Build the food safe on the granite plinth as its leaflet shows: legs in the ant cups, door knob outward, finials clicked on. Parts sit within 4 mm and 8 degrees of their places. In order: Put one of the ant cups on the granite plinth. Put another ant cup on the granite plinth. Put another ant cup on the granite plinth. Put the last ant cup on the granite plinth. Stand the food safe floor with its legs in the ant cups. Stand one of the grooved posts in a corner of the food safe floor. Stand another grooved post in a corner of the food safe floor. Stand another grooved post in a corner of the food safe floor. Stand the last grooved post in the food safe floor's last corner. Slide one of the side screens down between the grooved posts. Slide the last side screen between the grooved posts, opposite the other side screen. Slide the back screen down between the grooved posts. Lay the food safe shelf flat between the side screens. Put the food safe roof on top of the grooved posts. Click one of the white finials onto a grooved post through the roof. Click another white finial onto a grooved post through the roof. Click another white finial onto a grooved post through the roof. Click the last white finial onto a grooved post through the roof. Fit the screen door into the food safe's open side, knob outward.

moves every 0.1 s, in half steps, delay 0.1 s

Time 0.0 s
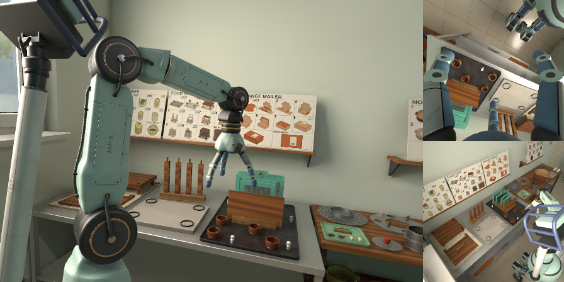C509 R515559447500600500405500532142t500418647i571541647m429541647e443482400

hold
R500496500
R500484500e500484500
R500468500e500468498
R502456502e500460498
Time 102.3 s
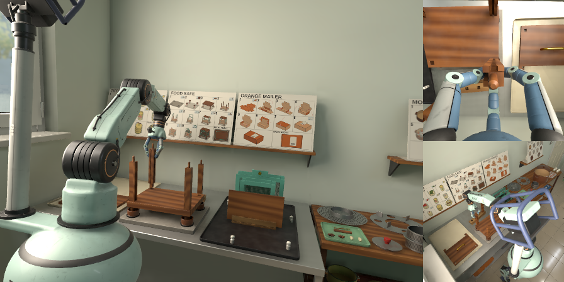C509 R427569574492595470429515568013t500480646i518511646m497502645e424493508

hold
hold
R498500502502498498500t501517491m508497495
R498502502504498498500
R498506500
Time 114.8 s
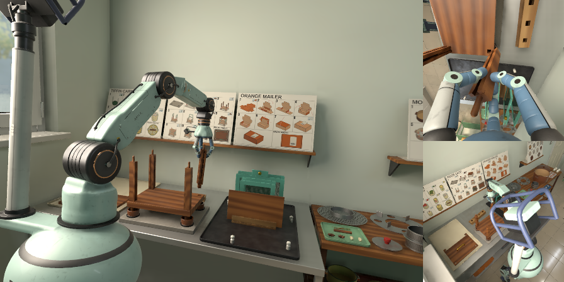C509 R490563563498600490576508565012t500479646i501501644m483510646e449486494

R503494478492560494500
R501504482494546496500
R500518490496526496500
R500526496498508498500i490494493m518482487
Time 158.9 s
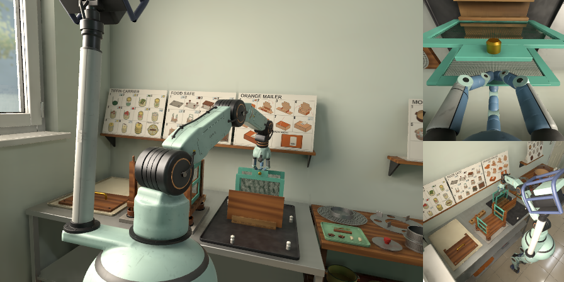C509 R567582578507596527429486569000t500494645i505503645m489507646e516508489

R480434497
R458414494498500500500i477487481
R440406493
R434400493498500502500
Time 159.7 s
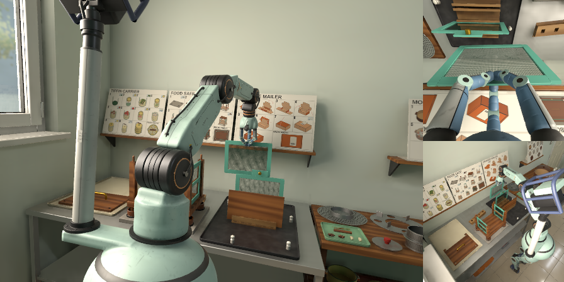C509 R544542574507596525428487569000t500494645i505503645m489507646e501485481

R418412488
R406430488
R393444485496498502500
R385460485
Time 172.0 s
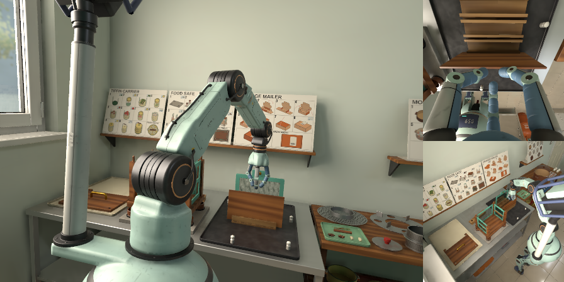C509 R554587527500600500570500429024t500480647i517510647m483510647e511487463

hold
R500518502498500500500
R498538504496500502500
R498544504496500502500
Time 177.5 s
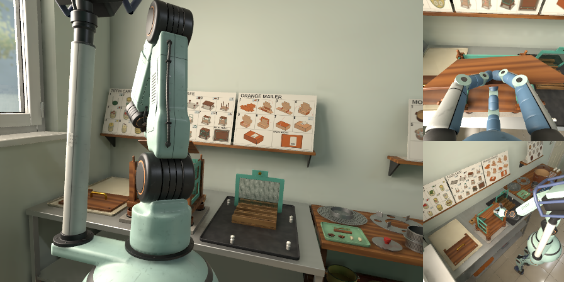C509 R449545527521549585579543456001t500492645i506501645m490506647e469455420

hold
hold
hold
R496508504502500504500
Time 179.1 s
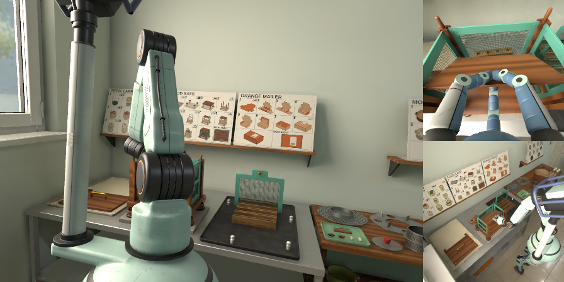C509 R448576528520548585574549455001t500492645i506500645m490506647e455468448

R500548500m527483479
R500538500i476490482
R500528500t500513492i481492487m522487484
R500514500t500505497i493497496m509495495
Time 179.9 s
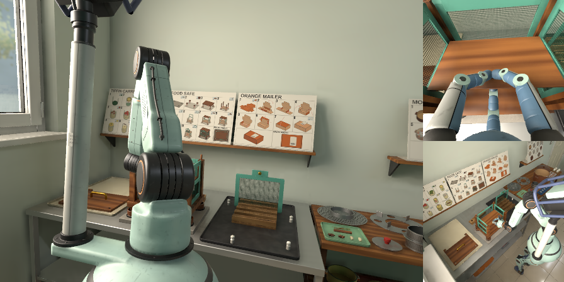C509 R448587528521548585574549455008t500489646i509501645m486508648e451474456

Rt500495501i507507502
Rt500496501m499501499
Ri502503501
hold
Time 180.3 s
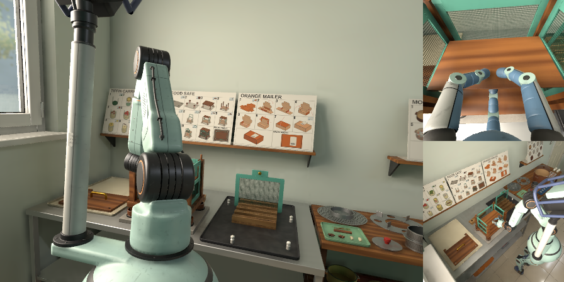C509 R448587528521548585574549454019t500483646i515508646m484509647e451474456

Rt500499500i500501500
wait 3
R495500480t500498500i502502500m499501500
R490494459
R490478455i502501500
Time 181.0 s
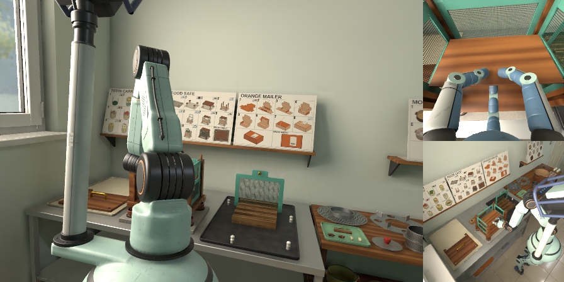C509 R447586524520548585574549455022t500481646i516510646m483510647e450473454

R492458464
R495436476
R499420488
R498410494
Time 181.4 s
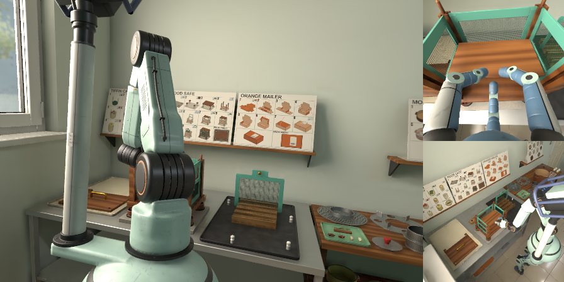C509 R446573518520548585574549455024t500480646i517510646m483510647e455463440

R498404498
R500406500
R500414502
R500434502
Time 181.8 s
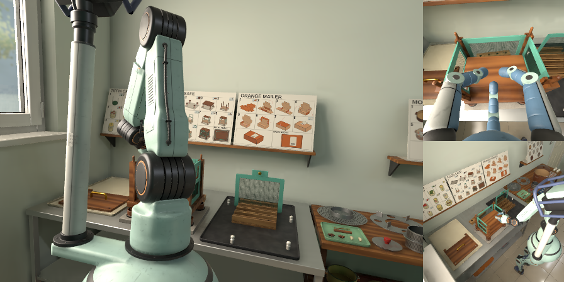C509 R445553518520548585574549455024t500480646i517510646m483510647e467456422

R500456502
R500480502
hold
R500500500
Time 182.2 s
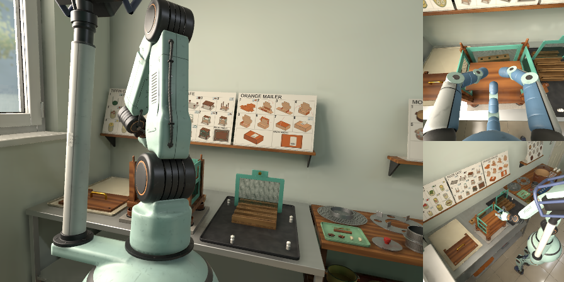C509 R445547518520548585574549455024t500480646i517510646m483510647e470455417

hold
hold
B501503500
B503509500
B506516500
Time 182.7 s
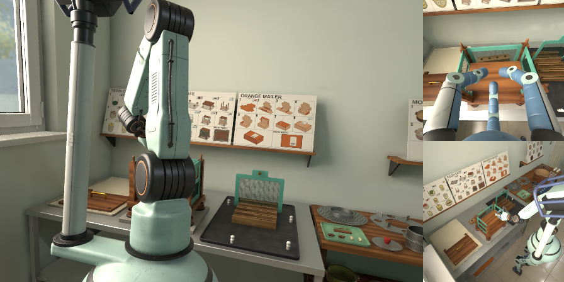C509 R445547518520548585574549455024t500480646i517510646m483510647e469455418

B508522500
B509527500
B511530500
B512532499
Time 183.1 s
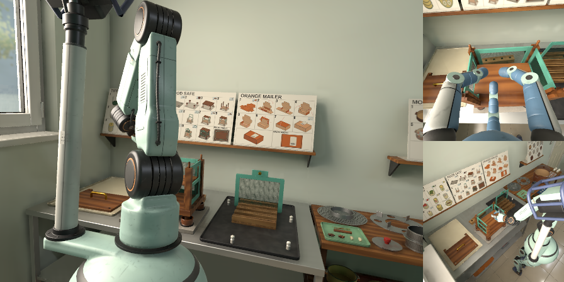C509 R434547525520548585574549455024t500480646i517510646m483510647e459455425

B512534499
B511534500
B511532500
B510529500
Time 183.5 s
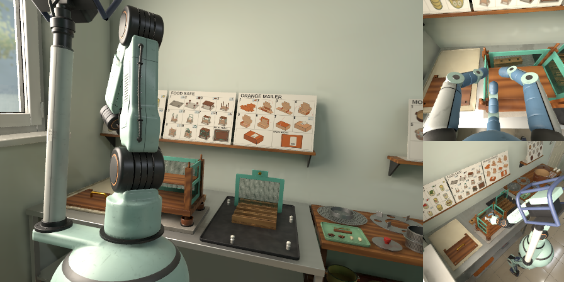C509 R421547534520548585574549455024t500480646i517510646m483510647e446455434

B508524500
B507520500
B505514500
B503508500
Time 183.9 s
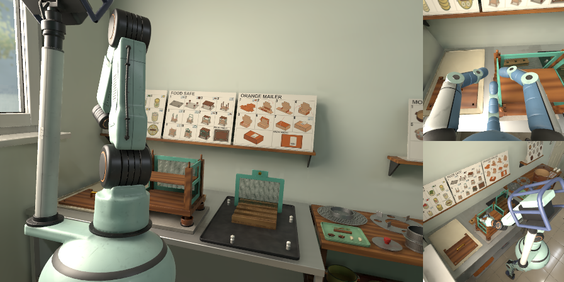C509 R413547540520548585574549455024t500480646i517510646m483510647e438455439

hold
hold
hold
hold
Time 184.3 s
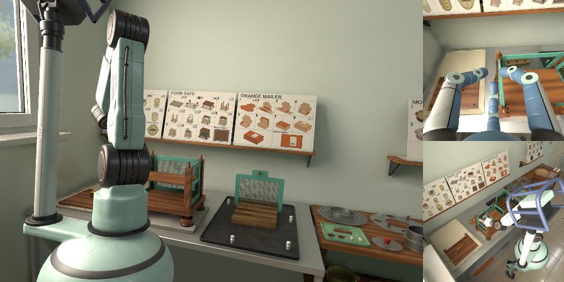C509 R413547540520548585574549455024t500480646i517510646m483510647e437455439

hold
R477508511498494506500t500492500i507504500m493504500
R455516522495488512500
R432524533493484518500
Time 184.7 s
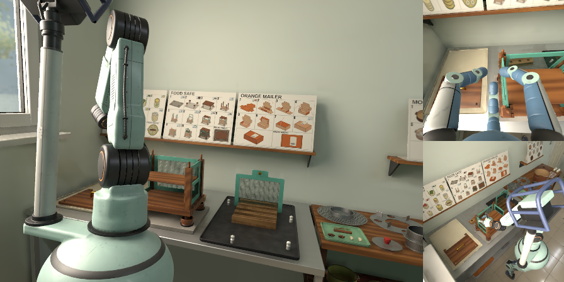C509 R408548542515550585574551457034t500475646i522512646m479513646e436455442

R414532540491480524500
R404538540489476528500
R400542535485474527500
R401546529479474525500
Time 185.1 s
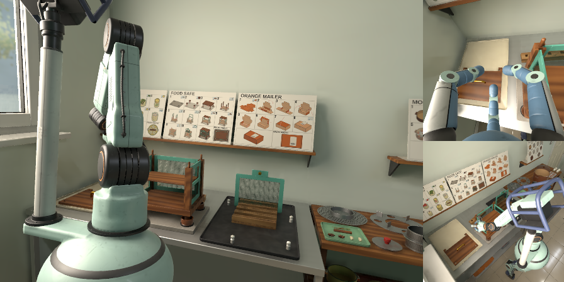C509 R387557551491558581570561463040t500472646i524514646m476514647e429458452

R401550525475476523500
R401554519471476521500
R403556514467474521500
R401558509463472518500
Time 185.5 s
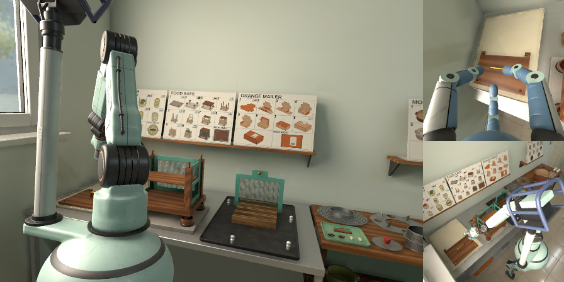C509 R364569554468571563567564462040t500472646i524514646m476514647e421465465

R402558507459472514500
R404564506450472510500
R418570506444476501500
R453576516445484485500
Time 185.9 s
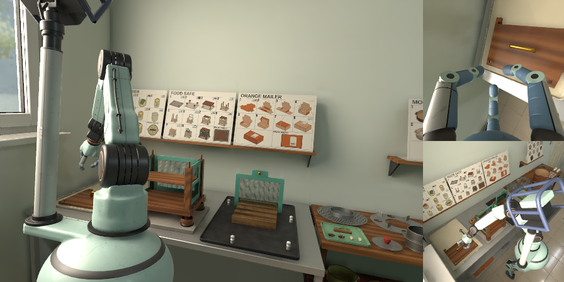C509 R344584554455585526572552454040t500472646i524514646m476514647e411478481

R493580532447494470500
R527574555460508456500
R547562572476518449500
R545550570492522456500
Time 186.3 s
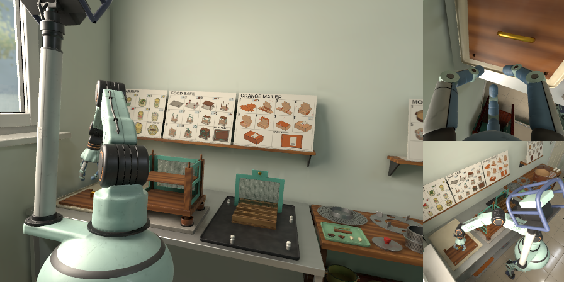C509 R349600565484599499579512440040t500472646i524514646m476514647e401505498

R533544558499520468500
R520540537503512482500
R507536516502504492500
R502520504
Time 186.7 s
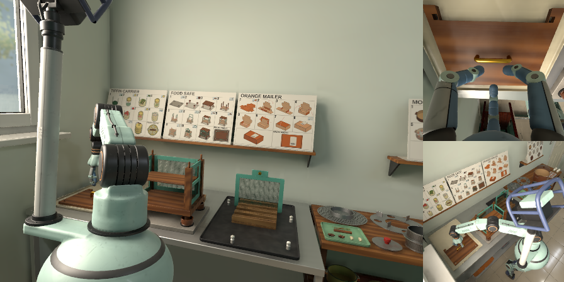C509 R354609574500600499574500433040t500472646i524514646m476514647e397521503

hold
R498500500502500500500
hold
R500502500
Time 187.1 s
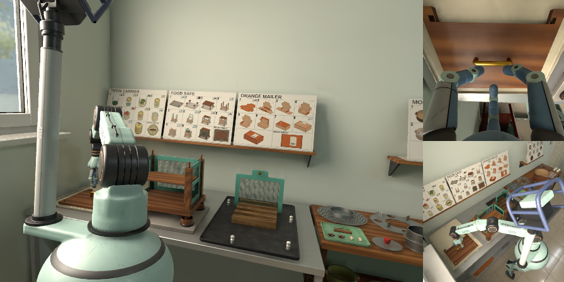C509 R354610574500600500574500432040t500472646i524514646m476514647e397521503

R500520506502502500500
R498540510
R498548510502502500500
R498546506
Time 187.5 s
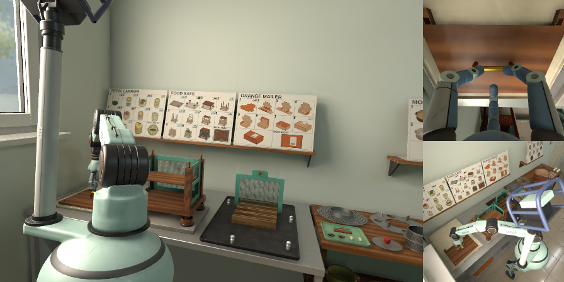C509 R354617575500600501573501432040t500472646i524514646m476514647e396526504

R500542502
R500534502t500505500i496498500m504497500
R500520500
Ri496498500m504497500
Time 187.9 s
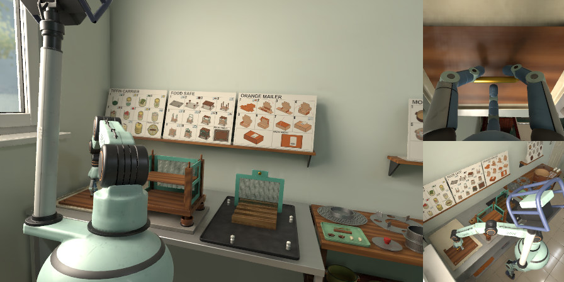C509 R354624576500600501573501431034t500476646i522513646m478513647e396532505

Rt500505500i496498500m504497500
Ri496498500m504498500
Rt500504500i496498500m505498500
Rt500505500i496498500m505498500
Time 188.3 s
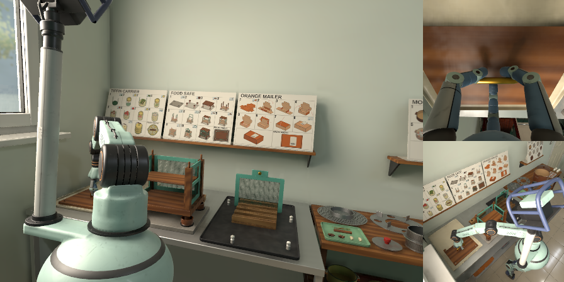C509 R354624576500600502573501431024t500480647i518510647m483510647e396531505

Rt500505500i496498500m505497500
Rt500505500i496498500m504497500
Rt500506500i496497500m505497500
Rt500506500i496497500m505497500
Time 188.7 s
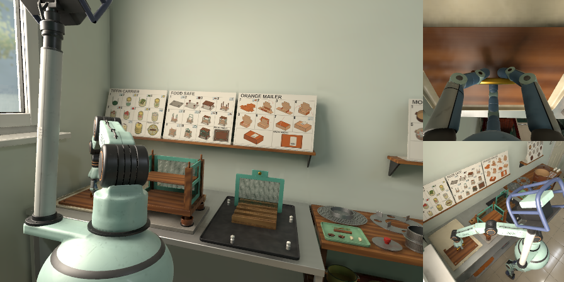C509 R354624576500600502573501431014t500485647i514508647m488507647e396531505

Rt500506500i495497500m505497500
Rt500507499i495498500m501500499
Rt500508499i495498500
Rt500508498i494497499
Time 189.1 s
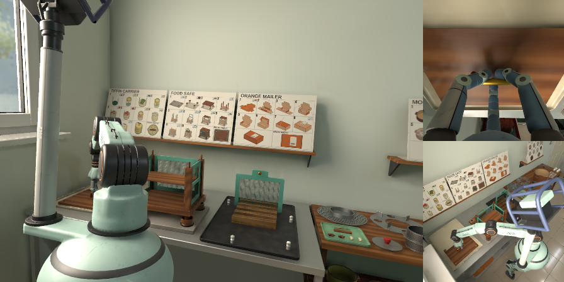C509 R354624576500600502573501431007t500490648i509505647m488508648e396531505

Rt500506499i495497500m501499499
Rt500505497i495497497m507495496
Rt500511493i488493491m516490491
Rt500517489i481489485m523486485
Rt500518489i480488484m523486484
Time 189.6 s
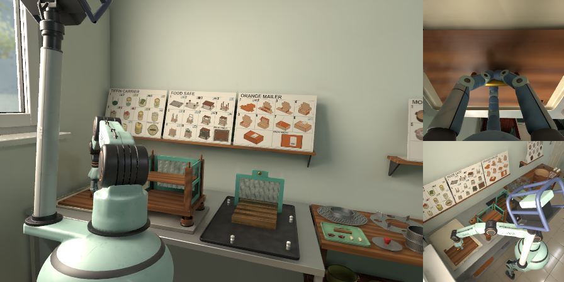C509 R354625576500600501573501431001t500494646i505504646m489507647e396532505

Rt500514492i484490488m518489488
Rt500511494i488491491m513491491
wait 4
R500494500
hold
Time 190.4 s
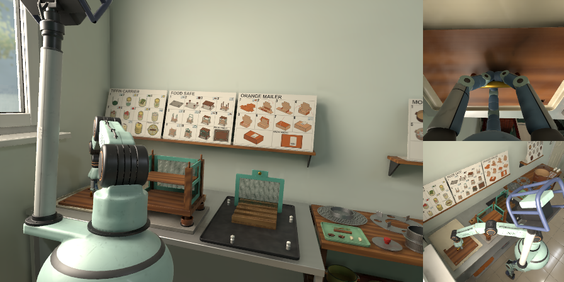C509 R354625576500600502573501431000t500495646i505504645m492505646e396531505

hold
hold
R502488498
R502478498
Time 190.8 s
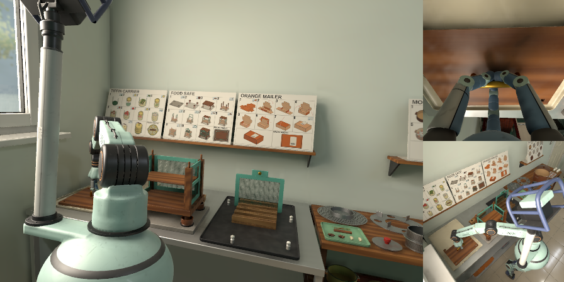C509 R354624576500600502573501431000t500495646i505504645m492505646e396530505

R500472500
R500472500t500512493i487490490m515491490
R500472500t500514492i485489489m517490489
R500470500t500515491i483488487m518489487
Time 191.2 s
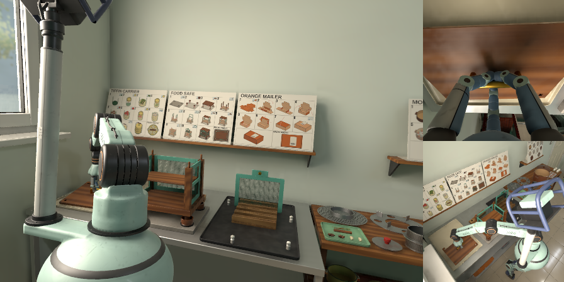C509 R354619576500600502573501431000t500495646i505504645m492505646e396527505

R500460500t500516490i482488486m519489486
R500446498500498500500
R504434498500492500500
R512430495500482500500
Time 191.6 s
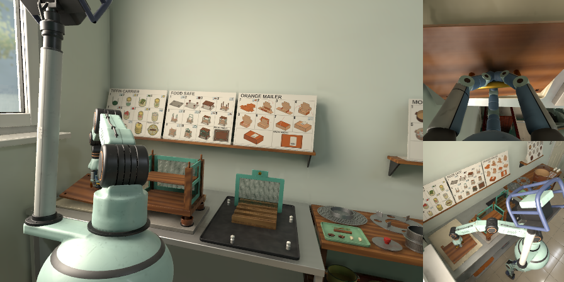C509 R354609576500600502574501432000t500495646i504505645m493505646e397520503

R522424493500468500500
R533420489498456500500
R535422490498450498500
R535422490498448498500
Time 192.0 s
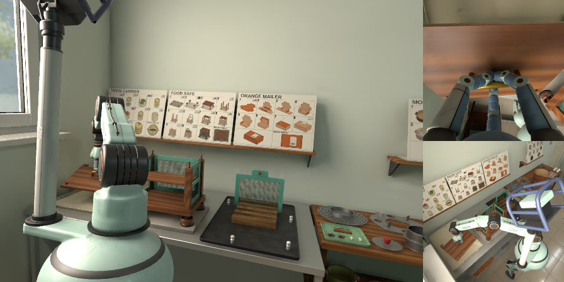C509 R360593574499600502589501455000t500495646i504505645m493505645e402506500

R535424490498448498500
R535424488498448500500
R535422490500450500500
R535422490500450498500
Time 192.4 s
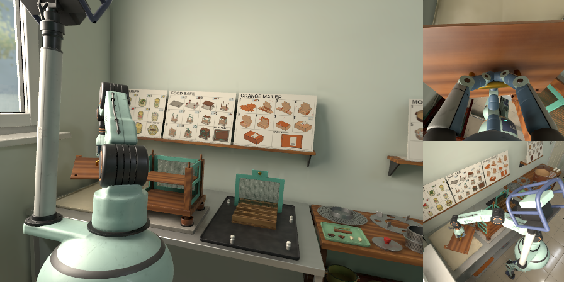C509 R367577571499600502600501493000t500495646i504505645m493505645e408495495

R535422490498448498500
R535422490498448498500
R535424490498448500500
R535426488498448500500
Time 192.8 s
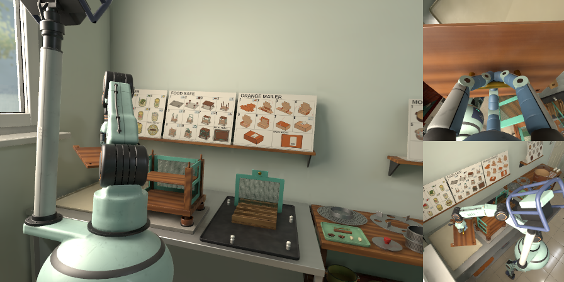C509 R375560569500600502595500533000t500495646i505505645m493505645e413486490

R539430488500450500500
R543436486500450498500
R551442484498448498500
R555452482498448500500
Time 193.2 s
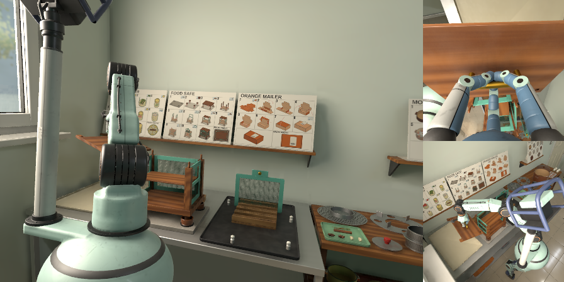C509 R384546566500600501575499566000t500495646i504505645m493505645e419479485

R563462479500448500500
R569470477500450498500
R573476477498450498500
R577480476498448498500
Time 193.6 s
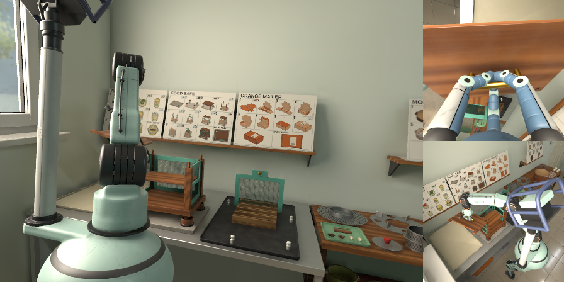C509 R398538562499600501543499590000t500495646i504505645m493505645e427472478

R577484476500448500500
R577484476500448500500
R577484476498450498500
R577486476498450498500
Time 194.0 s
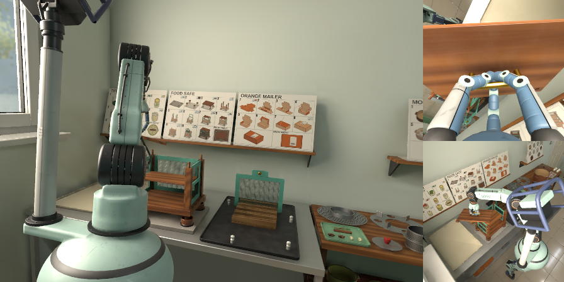C509 R416535556499600501505499600000t500495646i505505645m493505645e435466471

R579490476500448498500
R579492474500448500500
R579494474500448500500
R577496476500448498500
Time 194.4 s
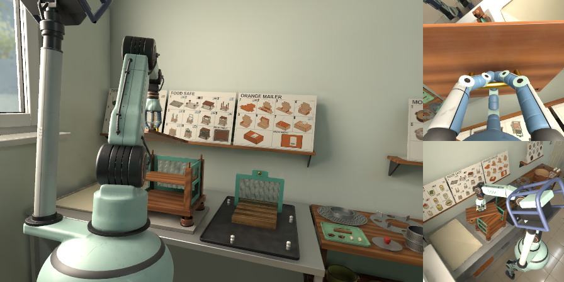C509 R433534551499600501466499594000t500495646i505505645m493505645e441462464

R579496476500448498500
R575498475498450498500
R559508481498460498500
R537518488500476498500
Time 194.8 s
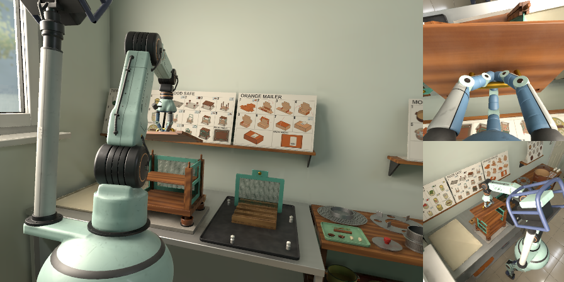C509 R450534546499600500434500575000t500495646i505505645m493505645e445461460

R516524495500488498500
R504524498
R500514500500500500500
hold
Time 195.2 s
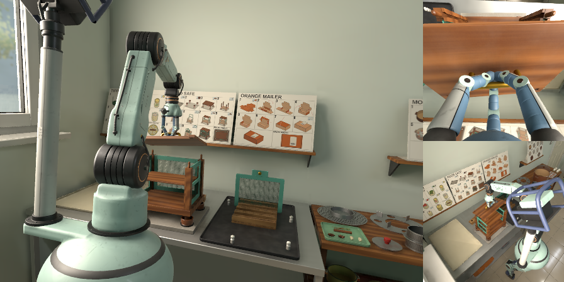C509 R453540545500600500428500569000t500495646i504505645m493505645e445461461

hold
hold
hold
hold
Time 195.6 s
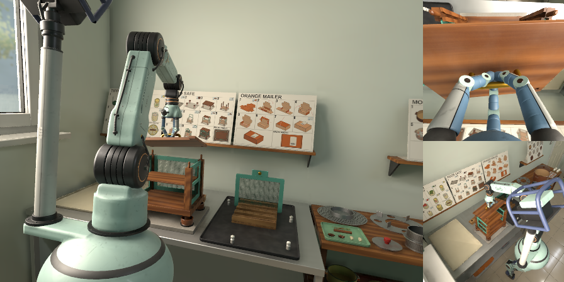C509 R453540545500600500428500569000t500495646i504505645m493505645e445461461

hold
hold
hold
R500500500
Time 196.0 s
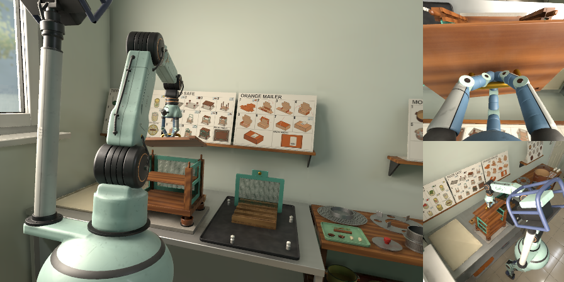C509 R453540545500600500428500569000t500495646i504505645m493505645e445461461

hold
hold
hold
R502502498502502504500
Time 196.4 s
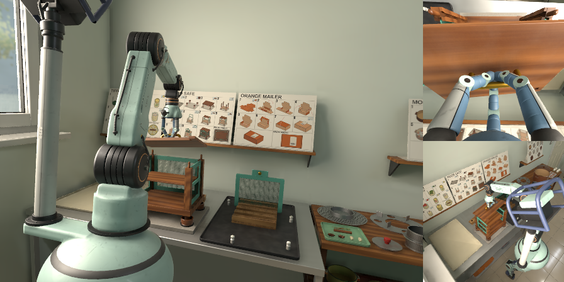C509 R453541545500600500428500569000t500495646i505505645m493505645e445461461

R502508498504504506500
R504510500504504508500
R504510500502504508500
hold
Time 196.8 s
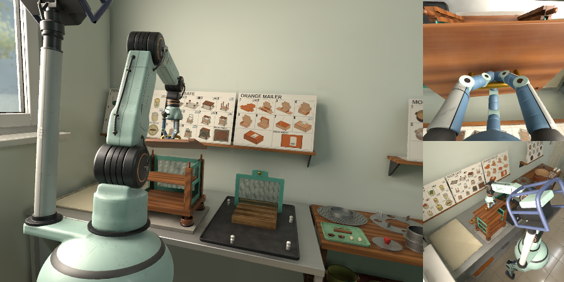C509 R454543545495600502430495571000t500495646i504505645m493505645e446461461

hold
hold
hold
hold
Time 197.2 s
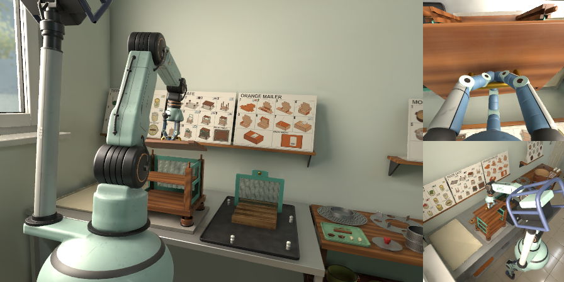C509 R454543545494600502430494571000t500495646i505505645m493505645e446461461

hold
hold
R498502490502500502500
R497506482502500506500
